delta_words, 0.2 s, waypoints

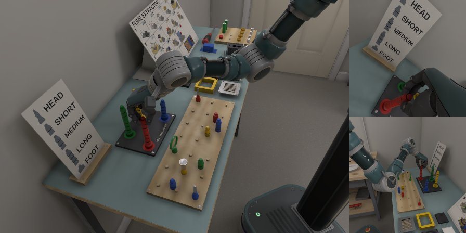R -130 537 543, 0 100 1, -93 -1 36, 9, tips 13 34 123, 23 59 125, 5 58 125, -10 43 56, -22 41 51. Base. Camera 1487, -5 69 72, 100 7 0

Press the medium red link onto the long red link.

R up 1 tipaway 0 open 2t500499500i500501500m500501500r500500500l501499501 B500500500
